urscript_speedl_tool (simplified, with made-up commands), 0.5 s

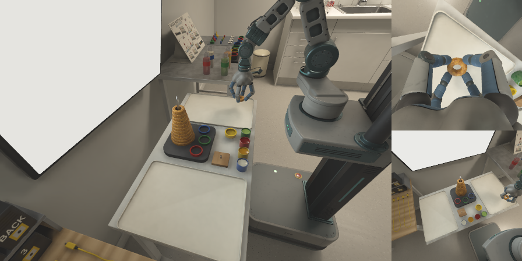R 220 557 874, 0 100 0, -49 0 -87, 42, tips 0 -29 157, 31 0 157, 0 31 157, -30 0 157. Base. Camera 632, -4 67 74, 100 6 0

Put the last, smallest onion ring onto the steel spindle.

speedl(in_tool([-0.078, 0.173, -0.134, 0.00, 0.01, -0.19]), a=5)
rq_move(213)
set_thumb([0.000, 0.000, 0.000])
set_index([0.000, 0.000, 0.000])
set_middle([0.000, 0.000, 0.000])
set_ring([0.000, 0.000, 0.000])
set_base([0.000, 0.000, 0.000])
